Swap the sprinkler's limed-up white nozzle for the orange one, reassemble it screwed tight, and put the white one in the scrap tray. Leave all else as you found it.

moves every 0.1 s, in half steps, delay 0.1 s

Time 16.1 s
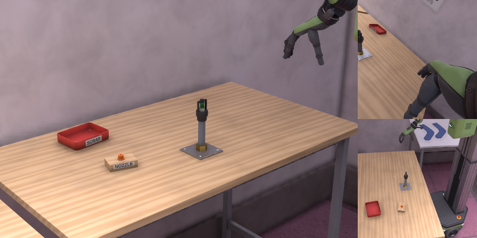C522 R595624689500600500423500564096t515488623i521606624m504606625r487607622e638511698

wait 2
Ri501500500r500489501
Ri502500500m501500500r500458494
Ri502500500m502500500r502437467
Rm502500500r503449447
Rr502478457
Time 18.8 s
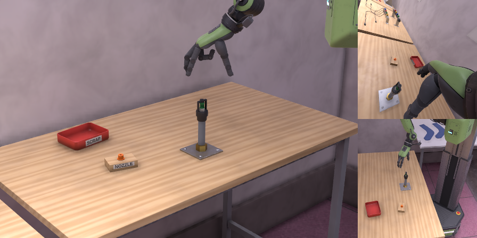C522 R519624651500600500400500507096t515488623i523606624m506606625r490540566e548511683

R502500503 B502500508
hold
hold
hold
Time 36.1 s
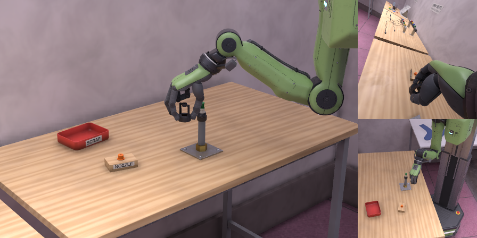C522 R504646618495600500400495493027t515525624i524567625m506568625r490542556e596630618

R502552499
R502550499500502500500
R500550500
R500550500
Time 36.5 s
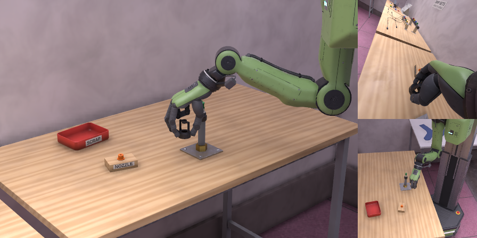C522 R504657618495600500400495493027t515525624i524567625m506568625r490542556e600630618

R500552500500502500500
R500550500
R500550500
R500550500501502502500
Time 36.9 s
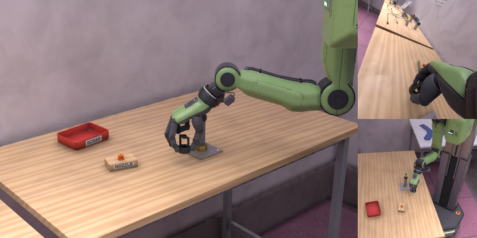C522 R504668618496600500400496494027t515525624i524567625m506568625r490542556e602630618

R500546500
R501540502500502500500
R500524500
R500508500
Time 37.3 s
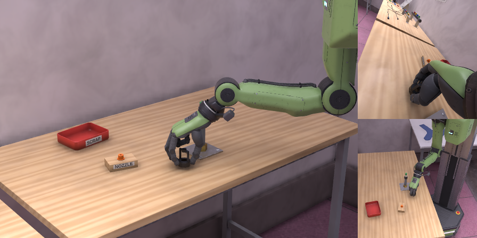C522 R504678618495600500400495496027t515525624i524567625m506568625r490542556e603630619

hold
hold
Rt500507499i499496500m500496499r500501500
Rt501500500i500499500m500499500r500500501
Rt500498500i500501500m500501500r500499500
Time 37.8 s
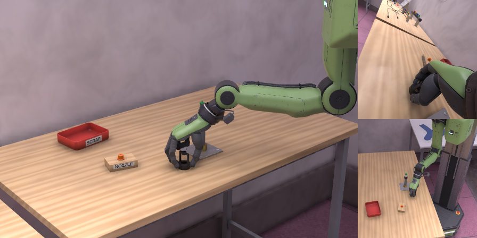C522 R504678618495600500400495496027t515525624i524567626m507568626r490542556e603630619

Rt500498500i500503500m500503500r500499500
Rt500497500i500504500m500504500
Rt500497500i500505500m500505500r500500502
Rr500499505
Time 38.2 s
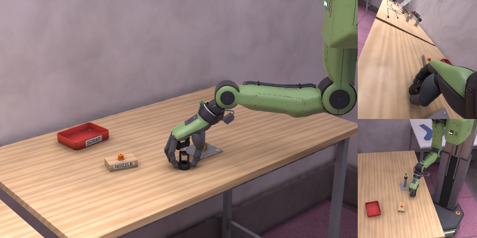C522 R504678618495600500400495496033t516522625i524570626m507571626r490542556e603630619

Rr500499505
Rr500499506
Rr500500505
R500490500t500499500i500502500m500501500r500500504
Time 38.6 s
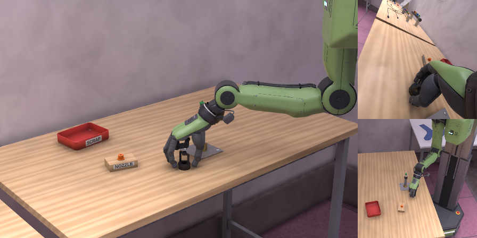C522 R504678618495600500400495496039t515520624i524574626m507574626r490540562e603630619

R500470500
R500454500
R500446500500498500500
R499442498
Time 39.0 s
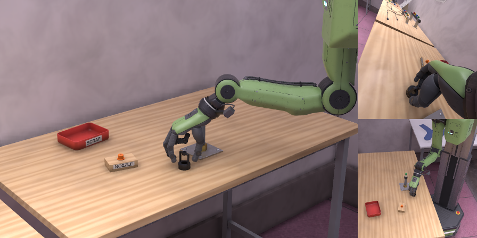C522 R504671618495600500400495495041t515519624i524576626m507575626r490540566e603630619

R499440498500498500500
R499442498
R500442500500498500500
R500442500
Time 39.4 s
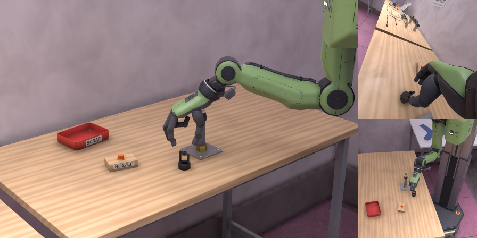C522 R504660618495600500400495494041t515519624i524576626m507575626r490540566e601630618

R500442500500498500500
R500440500t500506500i500493500m500494500
R502438503
R510444522500508500500i500493500m500494500
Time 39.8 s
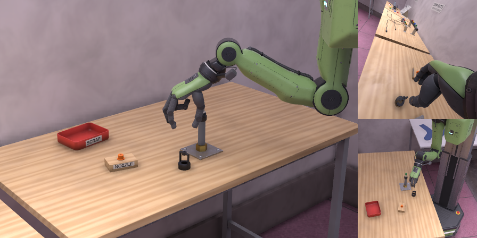C522 R504647618495600500400495493039t515520625i524574626m507574626r490540566e597630618

R523456552500520500500t500501499i499498499m500498499
R533468572499530498500t500505499i499496499m500496499r500500499
R536476579499534498500t499502500i500499500m500498500r500500501
R535480578500536500500t500502500i500498500m500498500r501500500
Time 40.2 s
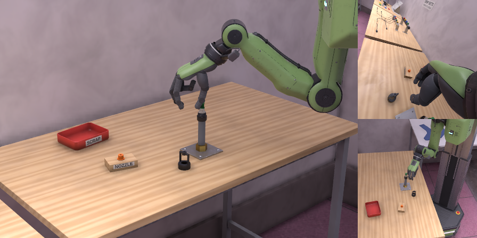C522 R509637629495600500401495509025t516526624i523567625m507567625r490540565e597630632

R533484574500536500500t500505499i500496499m500497499r500500498
R528504560502528499500t500500501i500501500m500501500r500500501
R518534541502516499500i500502500m500501500r500500501
R510550522t500497501
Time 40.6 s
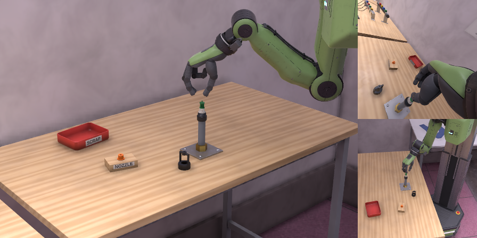C522 R515635642495600501405495530020t515529624i523564625m507565625r490540565e602628645

R504550509500500500500t500499500
R501536502500498500500
hold
hold
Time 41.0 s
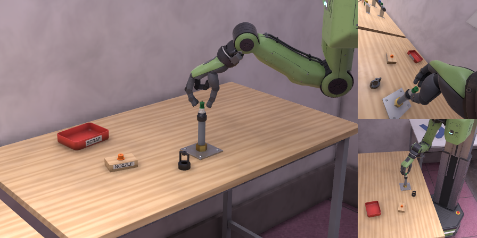C522 R516645645495600501405495532025t515527625i524567625m507567625r490540566e609627648

R500500500
Rt500506500i500496501m500496501
hold
Rt500506500i500495500m500495500
Rt500505500i500493500m500494500
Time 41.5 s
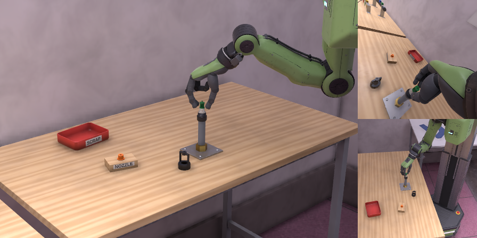C522 R516645645495600501405495532018t515531625i524564626m507564626r490540566e609627648

Rt500505500i500493500m500494500
Rt500505500i500494500m500494500
Rt500502499i500498499m500498499
Rt500507497i499497498m500497498r500500499
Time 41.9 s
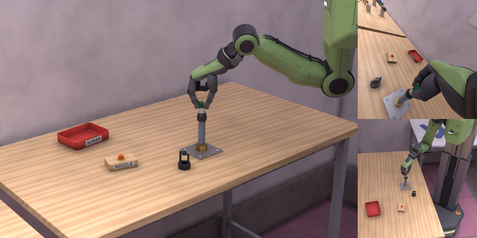C522 R516645645495600501405495532008t515534625i524558626m507558626r490540566e609627648

Rt501511496i499495498m499496497r500500497
Rt501513495i499494498m499495497
Rt501512496r500500497
Rr500500497
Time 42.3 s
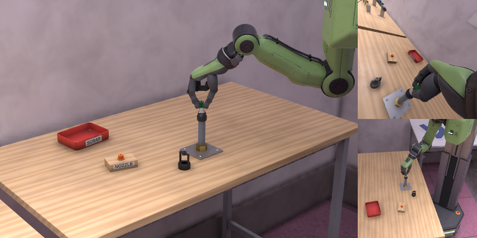C522 R516645645495600501405495532006t515536624i524558626m506557625r490540564e609627648

Rm500495498
Ri498494498r500500497
hold
Rr500501497
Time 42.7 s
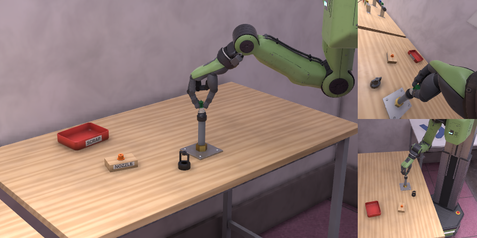C522 R516645645495600501405495532006t515537624i524558626m506558625r490541560e609627648

R499490498
R496470498
R479466490500498500500i499493498r499501498
R448482477500490500500
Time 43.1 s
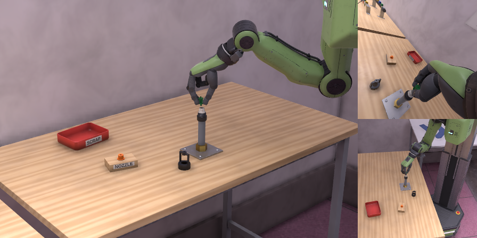C522 R515641644495600502405495531006t515537624i524558626m506558625r490542557e605627647

R425504466500482500500
R413520460500480500500
R410530459500480500500
R410532459500480500500
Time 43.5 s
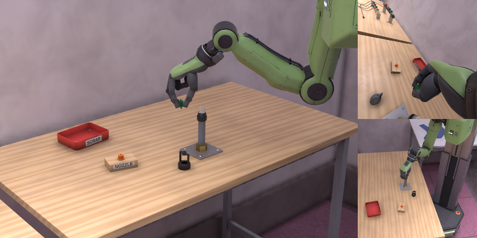C522 R497644637496600501402495518006t515537624i524557626m506558625r489542556e589629636

R410532459500480500500
R410530459501482502500
R412530458499484503500
R412532458499486503500
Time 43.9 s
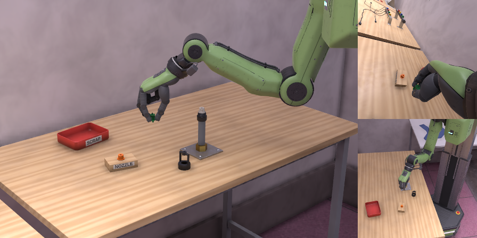C522 R480650629496600501400496506006t515537624i524557626m506558625r489542556e577627629

R414534461500488500500
R421538464500488500500
R437540470499492503500
R462540482499496503500
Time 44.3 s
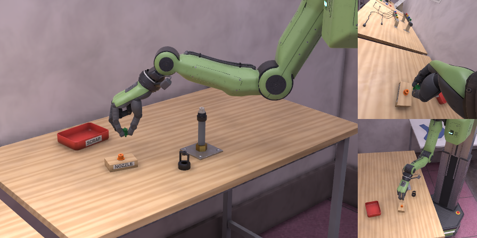C522 R463657621496600500400496496006t515537624i524557626m506558625r489542556e562621624

R483530492
Rt500510497i498493497r500501500
R500502500
hold
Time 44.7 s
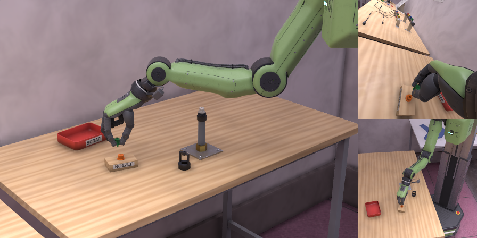C522 R459662619495600500400495495006t515536624i524557625m506557625r489543556e558619623

hold
R501502502
R504506502
R504510502
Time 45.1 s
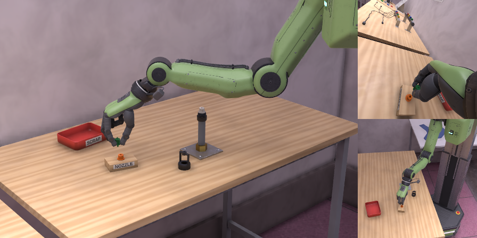C522 R459663619495600500400495495006t515536624i524557625m506557625r489543556e559619623

R504512502
R504512502
R504510502500502500500
R502510503
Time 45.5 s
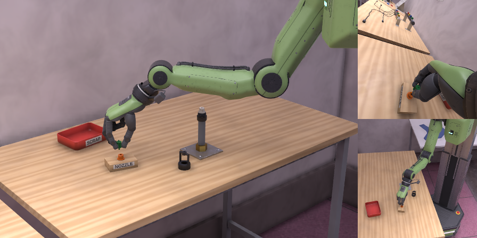C522 R460665620495600500400495496006t515536624i524557625m506557625r489543556e559619623

R505512504
R505512504
R503510501
R500510500
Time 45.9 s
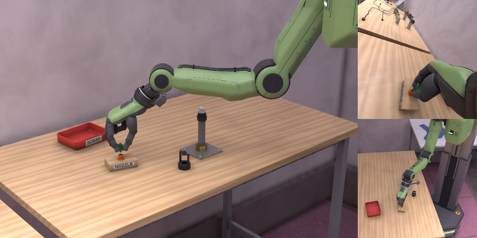C522 R461668620495600500400495496006t515536624i524557625m506557625r489543556e560620623

R500512500
R500512500
R500512500
R500508500
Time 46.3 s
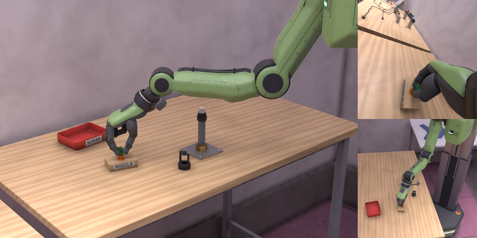C522 R461670620495600500400495496006t515536624i524557625m506557625r489543556e560620623

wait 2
R500500500t501506498i499496499m500498499
Rt500501500i500499500m500499500
Rt500499500i500501500m500501500
Rt500497500i500503500m500503500
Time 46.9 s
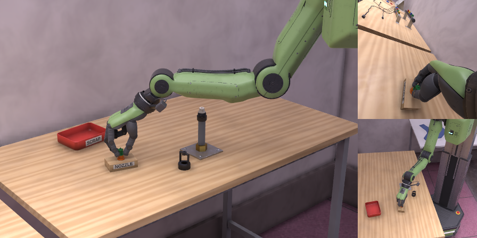C522 R461671620495600500400495496008t515535624i524558626m506558625r489543556e560620623

Rt500496500i500504500m500504500
Rt500494500i500507500m500506500r500499502
Rt500496500i500505500r500499505
Rr500499505
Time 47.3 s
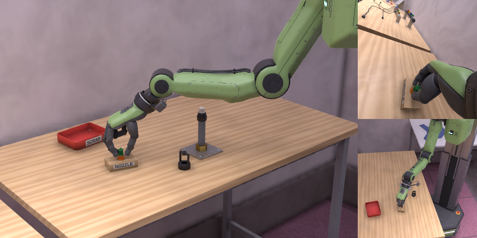C522 R461671620495600500400495496020t514529624i524564625m506564625r489542558e560620623

Rr500499505
Rr501499505
R500492500t500498500i500502500m500502500r501499504
R500474500r500499503
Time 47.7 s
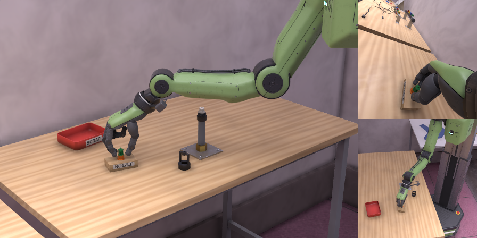C522 R461670620495600500400495496021t515529624i524565626m506565625r490541565e560620623

R504456502
R513446506500502500500
R532444515500504500500
R558450526500508500500
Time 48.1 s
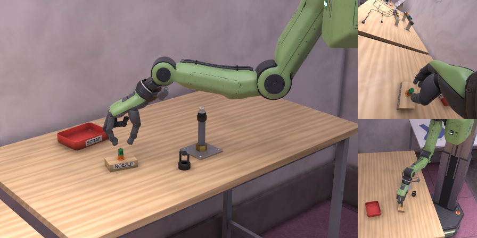C522 R464659622494600500400494498024t514527624i524567626m506567625r490540566e563621624

R580460533499512498500
R588464538499514498500
R589464539500514500500
R589464539502514499500
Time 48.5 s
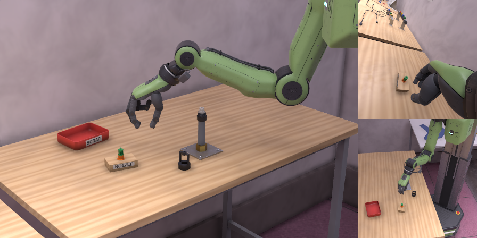C522 R482651630494600500400494507025t514527624i524567626m506567625r490540566e578627629

R589466539501516497500
R587466540499518498500
R588464542500520500500
R590466541500522500500
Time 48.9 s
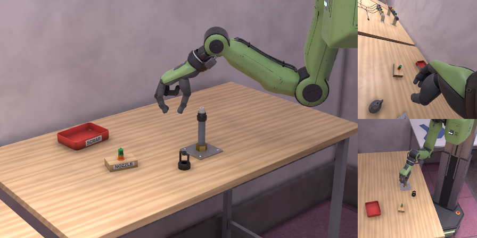C522 R498644637495600501402494518025t514527624i524567626m506567625r490540566e589629635

R582480537499520498500
R569506531501516497500
R549528523
R525540512
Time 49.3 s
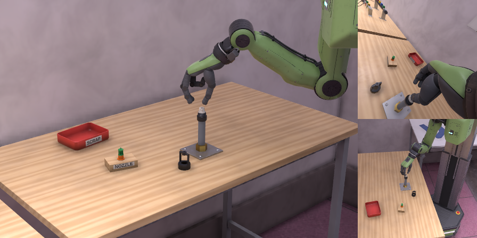C522 R515642644495600501405495531025t514527624i524567626m506567625r490540566e604628646

R508536504
hold
R500504500
hold
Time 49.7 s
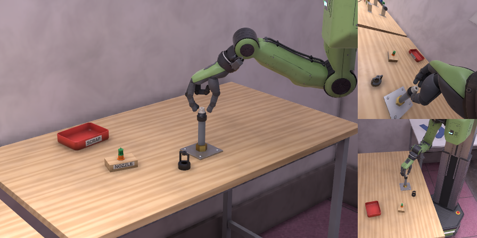C522 R517648645496600501405495531025t514527624i524567626m506567625r490540566e611627648

R500500500t501505500i500494500m500495500
hold
Ri500494500m500495500
Rt500504500i500494500m500495500
Ri500494500m500495500
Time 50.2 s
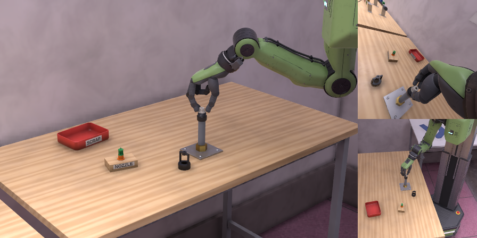C522 R517648645496600501405495531015t515532624i524561626m506562625r490540566e611627648

Rt500504500i500494500m500495500
Rt500504500i500497500m500495500
Rt500503499i499497499m500498499
Rt501507498i499496498m500497498r500500498
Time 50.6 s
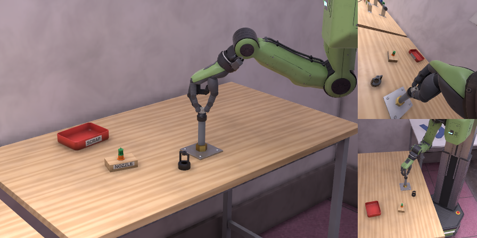C522 R516648645495600501405495531008t515534625i524556626m506558626r490540566e610627648

Rt501509497i499495498m500496497r500500497
Ri499495498
Rt501510497i499494498m500493497r500500497
Rr500500497
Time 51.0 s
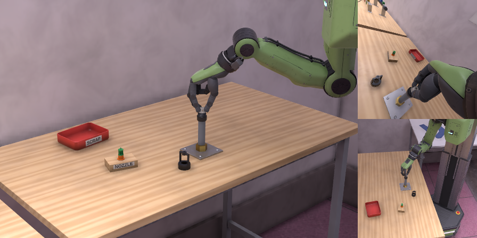C522 R517648645496600501405495531007t515535624i524556626m506558626r490540563e611627648

hold
Rt501510497i498494498r500501497
R501494497t501511497m500492497
R502484499r500501497
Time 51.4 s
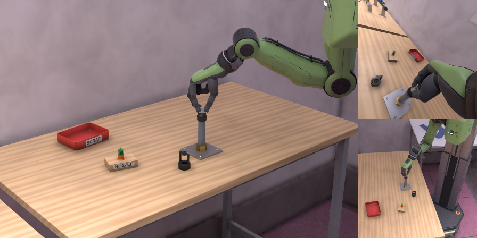C522 R517648645496600502405495531006t515535624i524556626m506558626r490541559e610627648

R500476500500502500500i498493498m500495498r500501497
R500474500
R499480498500502500500
R500490500
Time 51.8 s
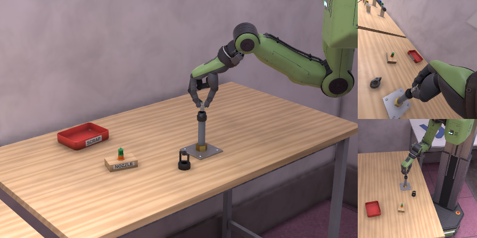C522 R517643645495600502405495532005t515535624i524556626m507556625r490542556e608627648

hold
hold
hold
B503500504
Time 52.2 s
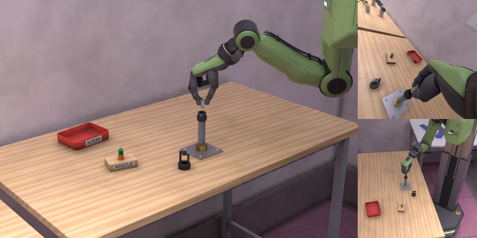C522 R517642645496600502405495532005t515535624i524556626m507556625r490542556e608627648

R499500498 B513500517
B525501534
B531501543
R489504498 B527501538
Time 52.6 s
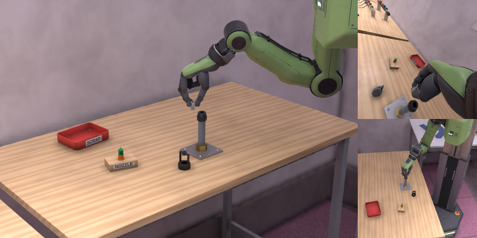C522 R507642639495600501404495526005t515535624i524556626m507556625r490542556e600627648

B515500521
Rt503511496r500501500
R516494502
hold
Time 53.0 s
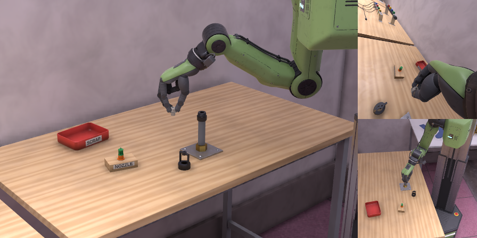C522 R498642633495600501402495521005t516535624i524556626m507556625r490543556e587627646

hold
hold
hold
hold
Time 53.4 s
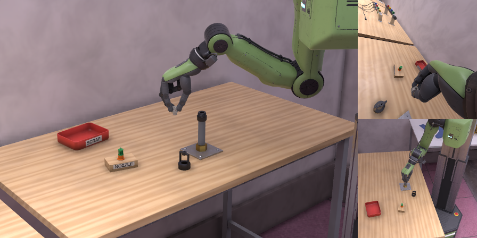C522 R497642633496600501402495521005t516535624i524556626m507556625r490543556e588627647

R503498501
hold
R497500499
R489490502500504500500t501511497m499496498
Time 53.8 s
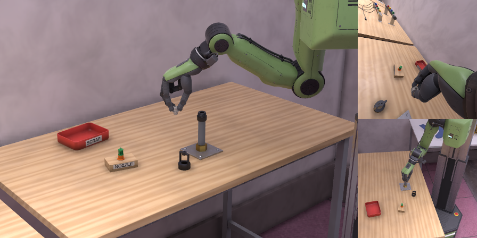C522 R498642633495600501402495521005t516535624i524556626m507556625r490543556e588627647

R478478510500506500500
R450490522500510500500
R420510532500514500500
R407524538500514500500
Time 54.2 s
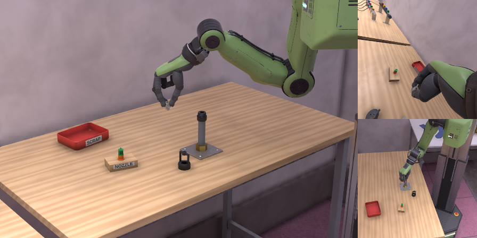C522 R490640636495600501404495526005t516535624i524556626m506556625r490543556e581627647

R404526540500512500500
R404528540501510502500
R405526542501508502500
R404528543501508502500
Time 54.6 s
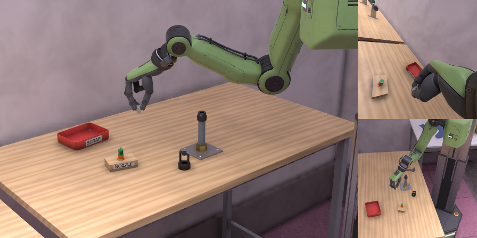C522 R467647645496600502406496535005t516536624i524556626m506556625r490543556e561624648

R404528543501506502500
R405528542501504502500
R405526542501504502500
R410524538t500511497i499492497m500497499
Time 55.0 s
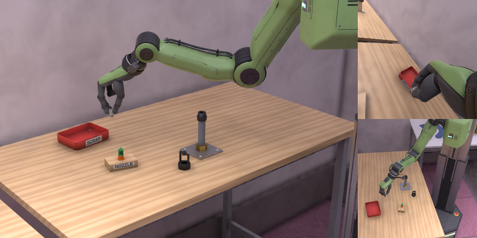C522 R449652653496600502408496538005t516536624i524556626m506556625r490543556e548619647

R416524537
R427526532
R438528527501498502500
R456532520
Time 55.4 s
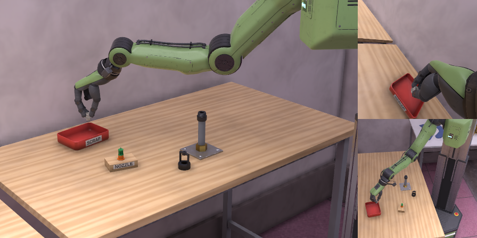C522 R431658660496600502408496539005t514536624i525555626m506556625r490543556e532609645

R473534513501498502500
R488524508501498502500
R497510502
Rt503511497i498494498m500496498
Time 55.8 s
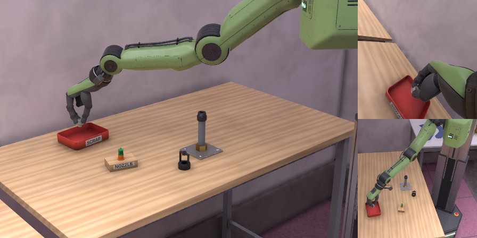C522 R426664662495600502407495537005t514536624i525555626m506556625r490543556e523602643

hold
R500500500500500500500
R500510500
R500524500500498500500
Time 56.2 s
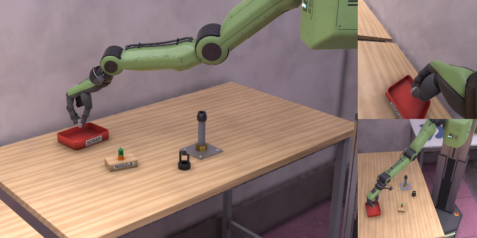C522 R426664662495600502407495537005t515536624i524556626m506556625r490543556e523602643

R502536499
R500538500500496500500
R500536500501496502500
R500530500
